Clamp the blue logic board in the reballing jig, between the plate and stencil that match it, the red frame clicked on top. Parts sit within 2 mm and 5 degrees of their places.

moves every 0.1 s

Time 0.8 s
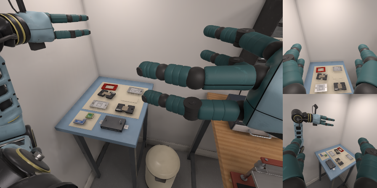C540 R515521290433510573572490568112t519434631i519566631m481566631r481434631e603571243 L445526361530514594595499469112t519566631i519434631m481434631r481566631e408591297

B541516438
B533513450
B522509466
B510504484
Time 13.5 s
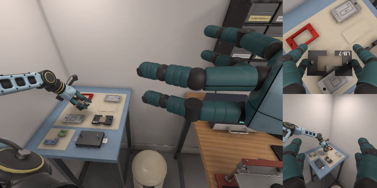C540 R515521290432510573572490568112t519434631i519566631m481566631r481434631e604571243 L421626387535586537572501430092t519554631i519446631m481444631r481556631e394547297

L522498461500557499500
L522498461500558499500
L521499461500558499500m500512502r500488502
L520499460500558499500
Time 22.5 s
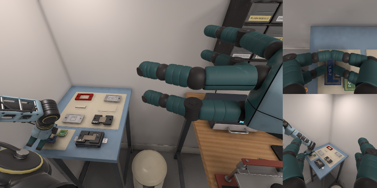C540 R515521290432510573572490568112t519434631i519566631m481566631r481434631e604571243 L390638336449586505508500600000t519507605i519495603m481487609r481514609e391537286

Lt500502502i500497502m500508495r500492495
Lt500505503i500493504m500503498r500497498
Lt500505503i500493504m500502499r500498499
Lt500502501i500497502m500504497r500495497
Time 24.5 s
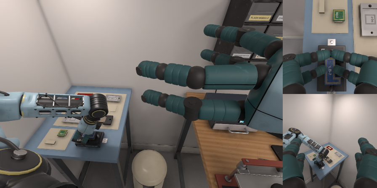C540 R515520290433510573572490568112t519434631i519566631m481566631r481434631e603571243 L434634339449586504508500600002t519510607i519492606m481487609r481514609e399558304

Lt500502501i500497501m500504497r500495497
L501500499t500496497i500504496m500510493r500490493
Lt500492494i500510492m500514489r500486489
Lt500493495i500510493
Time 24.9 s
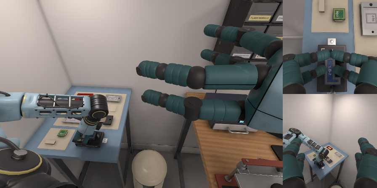C540 R515520290432510573572490568112t519434631i519566631m481566631r481434631e603571243 L435635339449586505508499600000t519507604i519495603m481487609r481514609e399559305

Lt500496498i500506496
L500499499501500500500t500500501i500501500m500512491r500488491
L499501500504500502500t500503502i500497503m500507495r500493495
L499503500508499504500t500506504i500492505m500502499r500498499
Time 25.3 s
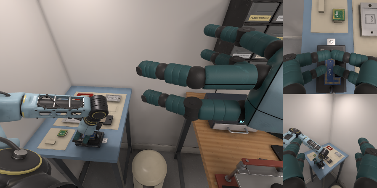C540 R515520290432510573572490568112t519434631i519566631m481566631r481434631e603571243 L434635339448585507508497600000t519508606i519494604m481487609r481514609e399559305

L499505500t500505503i500493504
L500505499505500502500t500501500i500499500m500506496r500493496
L500503498t500495496i500507495m500511492r500488492
L501501497t500492494i500511492m500514489r500486489
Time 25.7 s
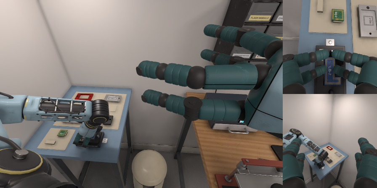C540 R515520290432510573572490568112t519434631i519566631m481566631r481434631e603571243 L434637339446584511508492599000t519509606i519493605m481487609r481514609e399560305

L501501497498500499500i500509494
L501502498496500498500t500497498i500505497
L500502500494500496500t500500501i500500501m500511493r500489493
L500502501494500496500t500504503i500495503m500506496r500494496
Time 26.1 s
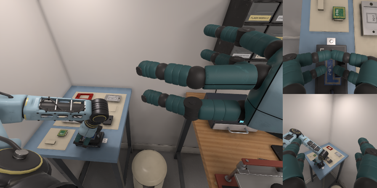C540 R515520290432510573572490568112t519434631i519566631m481566631r481434631e603571243 L434638339449586507508496600000t519508605i519495604m481487609r481514609e399560305

Lt500506503i500492504m500502498r500498498
hold
Lt500499500i500499500m500506496r500493496
Lt500494496i500507495m500512492r500488492
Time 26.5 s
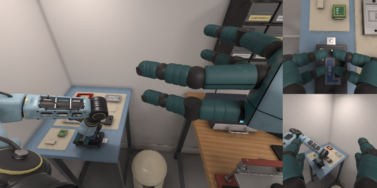C540 R515520290432510573572490568112t519434631i519566631m481566631r481434631e603571243 L434638339450587505508499600006t519511607i519489606m481486609r481514609e399559305

Lt500492495i500511493m500514490r500486490
hold
Lt500498499i500504498m500512491r500487491
Lt500506502i500494502m500504495r500495495
Lt500515504i500484505m500494499r500506499
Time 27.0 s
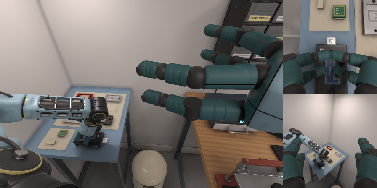C540 R515520290432510573572490568112t519434631i519566631m481566631r481434631e603571243 L434638339450586505508499600000t519508605i519495603m481486609r481514609e399559305

Lt500518505i500480506m500489501r500511501
Lm500488502r500513502
Lm500492501r500508501
Lt500502500m500496501
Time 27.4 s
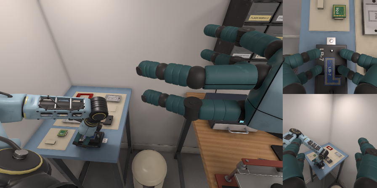C540 R515520290432510573572490568112t519434631i519566631m481566631r481434631e603571243 L434638339450586505508499600033t519525610i519476609m481476609r481524609e399560305

Li500499500
Lt500499500
hold
hold
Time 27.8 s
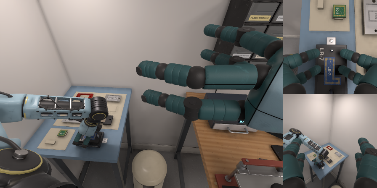C540 R515520290432510573572490568112t519434631i519566631m481566631r481434631e603571243 L434638339450586505508499600033t519525610i519475609m481475609r481525609e399560305

hold
L500497498
L500493498
L500484499
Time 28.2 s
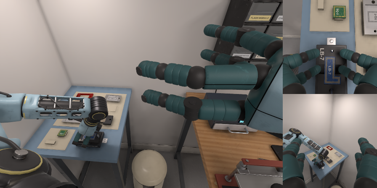C540 R515520290432510573572490568112t519434631i519566631m481566631r481434631e603571243 L434637339450586505508499600033t519524610i519475609m481475610r481525609e399559305

L500472499500499500500
L500466501500490497500t500509507i500490508m500490508r500510508
L501470503501471493500t500518518i500478522m500478521r500522522
L502481506502452489500t500533520i500466521m500467520r500534521
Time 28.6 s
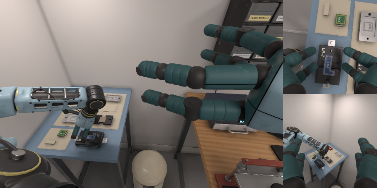C540 R515520290432510573572490568112t519434631i519566631m481566631r481434631e603571243 L434627340454589497490498599058t519537622i519463623m481462623r481537623e398556303

L503491508504440486500t500534514i500471515m500471515r500529515
L505497509506434486500i500477504m500477504r500523504
L507500509509432487500
L510501511511432490500
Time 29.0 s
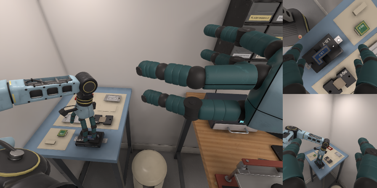C540 R515520290432510573572490568112t519434631i519566631m481566631r481434631e603571243 L437627342480595478424499564112t519566631i519435631m481435631r481565631e397554302

L512501516511431493500m500498500
L514501523509431496500
L517501530505430498500
L519501537502430499500
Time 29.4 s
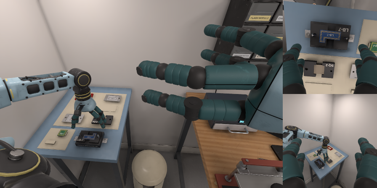C540 R515520290433510573572490568112t519434631i519566631m481566631r481434631e603571243 L442627351502598480401500489112t519566631i519434631m481434631r481566631e397553302

L520501544498430499500
L519501549497430498500
L518501552496430496500e519518522
L516501553497430495500
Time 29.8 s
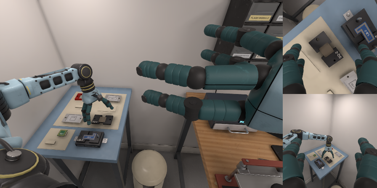C540 R515520290433510573572490568112t519434631i519566631m481566631r481434631e603571243 L449628368520597484441499419112t519566631i519434631m481434631r481566631e402561308

L515500554498430494500
L513501554500430494500
L512501554501430494500
L510501554502430494500
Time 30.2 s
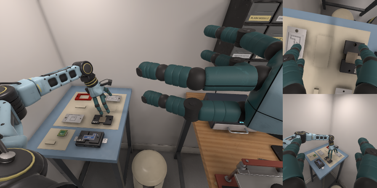C540 R515521290433510573572490568112t519434631i519566631m481566631r481434631e603571243 L454629387531595505518499402112t519566631i519434631m481434631r481566631e408564313

L508501553504430495500
L507501551505430496500
L507500549506432496500
L507501544506438497500
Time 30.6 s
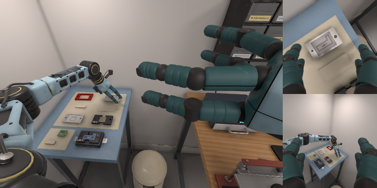C540 R515521290433510573572490568112t519434631i519566631m481566631r481434631e603571243 L456629405521593531584499445112t519566631i519434631m481434631r481566631e414568317

L506502537506446498500
L504505527505459500500
L503508516504475501500
L501509506503488501500
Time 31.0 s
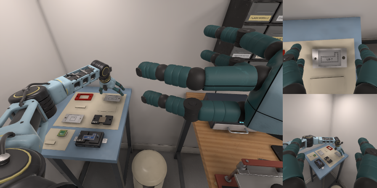C540 R515521290433510573572490568112t519434631i519566631m481566631r481434631e603571243 L457632414506591541599499487112t519566631i519434631m481434631r481566631e422571322

L500506501
hold
hold
hold
L501503499
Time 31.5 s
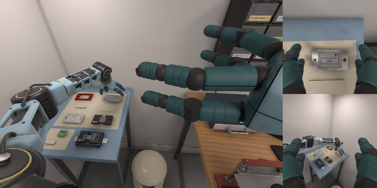C540 R515521290432510573572490568112t519434631i519566631m481566631r481434631e603571243 L457633415505591542599500489112t519566631i519434631m481434631r481566631e423572322

L501507499
L501512499
L501515498e505502502
L501515498
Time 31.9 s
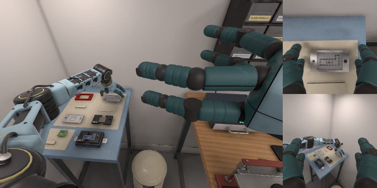C540 R515521290432510573572490568112t519434631i519566631m481566631r481434631e603571243 L457637415505591542599500489112t519566631i519434631m481434631r481566631e424573322

L500512498
L500507499
hold
hold
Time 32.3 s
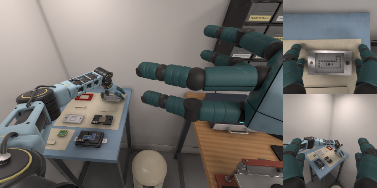C540 R515521290432510573572490568112t519434631i519566631m481566631r481434631e603571243 L457640415505591542599500489112t519566631i519434631m481434631r481566631e425573322

Lt500494500i500506500m500506500r500493500
L500499498t500492501i500506501m500506501r500494501
Lt500493502i500511503m500511503r500489503
Lt500487503i500521504m500522504r500479504
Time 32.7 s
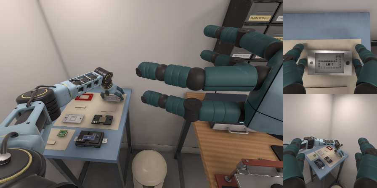C540 R515521290432510573572490568112t519434631i519566631m481566631r481434631e603571243 L457640415505591542599500489104t519559632i519440632m481438632r481560632e425573322

Lt500483502i500529503m500530503r500471503
hold
Lt500491500i500516500m500525502r500475501
hold
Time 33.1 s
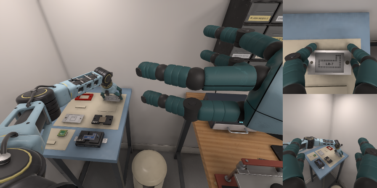C540 R515521290432510573572490568112t519434631i519566631m481566631r481434631e603571243 L457640415505591542599500489061t519543634i519466635m481444633r481555633e425573323

Lm500525502
Li500501500
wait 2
L500500499
L500497499
L500492499
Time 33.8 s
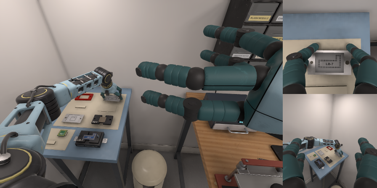C540 R515521290432510573572490568112t519434631i519566631m481566631r481434631e603571243 L457640415505591542599500489057t519542634i519469635m481444633r481555633e425573322

L501488499
L501486499
L500489498
hold
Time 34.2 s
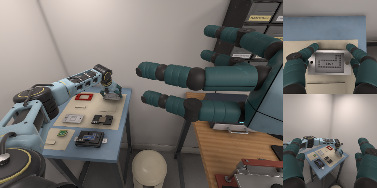C540 R515520290432510573572490568112t519434631i519566631m481566631r481434631e603571243 L457636415505591542599500489057t519542634i519469635m481444633r481555633e424572322

hold
hold
L501494499
L500488497
L499479491
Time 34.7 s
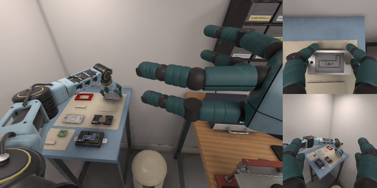C540 R515521290432510573572490568112t519434631i519566631m481566631r481434631e603571243 L457635415505591542599500489057t519542634i519469635m481444633r481555633e423571322

L497473482
L493476466
L489484448500500501500
L486493434
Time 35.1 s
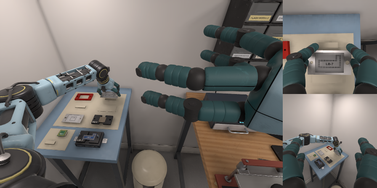C540 R515521290432510573572490568112t519434631i519566631m481566631r481434631e603571243 L455627406504590543599500489057t519542634i519469635m481444633r481555633e413567317

L485497426
L485500423499499500500
L485500422
L484501422
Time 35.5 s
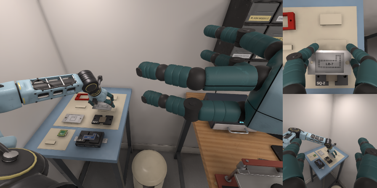C540 R515521290432510573572490568112t519434631i519566631m481566631r481434631e603571243 L450627381504590544600501490057t519542634i519469635m481444633r481555633e398556303

L484501422498499500500e476463455
L485501424e481465455
L486501428
L488500438498499499500
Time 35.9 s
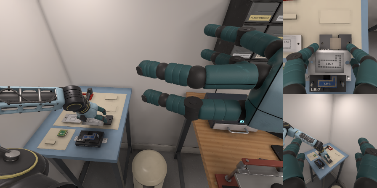C540 R515520290432510573572490568112t519434631i519566631m481566631r481434631e603571243 L445627357503590543600501491057t519542634i519469635m481444633r481555633e391543288

L490501449
L493504465
L496506479
L498506490
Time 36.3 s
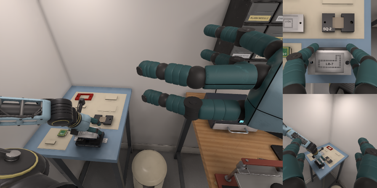C540 R515520290432510573572490568112t519434631i519566631m481566631r481434631e603571243 L442628343504590543600500492057t519542634i519469635m481444633r481555633e389537280

hold
hold
hold
hold
L502500501
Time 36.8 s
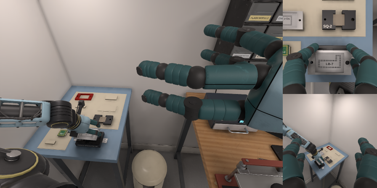C540 R515520290432510573572490568112t519434631i519566631m481566631r481434631e603571243 L441629342504591542600500492057t519542634i519469635m481444633r481555633e389537280

L502502503500499500500
L502505502
L501507501
L500510499
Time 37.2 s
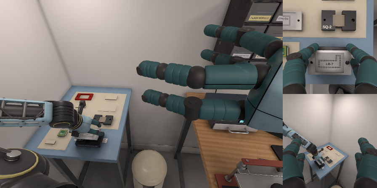C540 R515520290432510573572490568112t519434631i519566631m481566631r481434631e603571243 L442630343503591542600500492057t519542634i519469635m481444633r481555633e389538281

L500511499
L501511499t500503500i500494500m500519502r500482502
L500509499t500514499i500479499m500504501r500497501
Lt500523497i500467496m500491498r500510498
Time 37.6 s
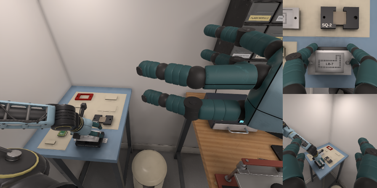C540 R515520290432510573572490568112t519434631i519566631m481566631r481434631e603571243 L442634344503591542600500492066t519545634i519464635m481444633r481555633e390540284

Lt500521497i500470496m500489498r500512498
Lm500489497r500512497
Lm500494499r500506499
Lm500499500r500501500
